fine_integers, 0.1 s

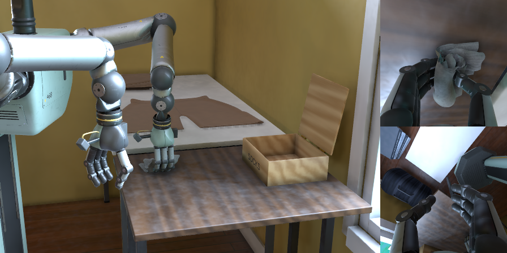R 377 -290 173, -3 1 -100, -91 42 3, 31, tips 0 -25 145, 23 24 147, 0 24 146, -23 24 146. L 407 180 23, -6 12 -99, -43 89 14, 21, tips 0 22 143, 23 -15 145, 0 -16 146, -23 -14 145. Base. Camera 722 -1385 677, -13 94 -31, 99 14 0
37710,-28989,17347,16823,-26329,-410,3133,0,-2536,14479,2303,2394,14654,0,2367,14645,-2303,2353,14640,40705,18008,2304,6912,-30210,-2091,2068,0,2206,14287,2303,-1499,14526,0,-1632,14560,-2303,-1403,14527,0,0,0

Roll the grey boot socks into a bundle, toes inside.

37738,-28982,17347,16820,-26326,-410,3150,0,-2551,14474,2303,2444,14647,0,2378,14639,-2303,2365,14635,40571,18281,1951,6895,-30225,-1993,482,0,1587,14200,2303,-1267,14455,0,-1291,14479,-2303,-1191,14457,-5,-9,-3
